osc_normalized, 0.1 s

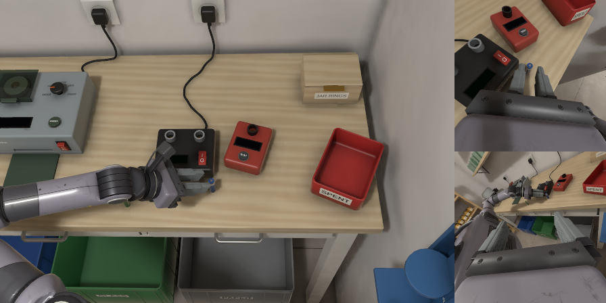R 329 -57 286, 6 95 -31, 88 -20 -43, 94. L 403 368 69, 73 -24 -64, -31 -95 0, 24. Camera 172 -31 956, 32 40 -86, 73 -69 -5

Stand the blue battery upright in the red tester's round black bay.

[0.000, 0.000, 0.000, 0.000, 0.000, 0.000, -1.00, 0.044, -0.014, -0.042, 0.000, 0.000, 0.000, 0.56]
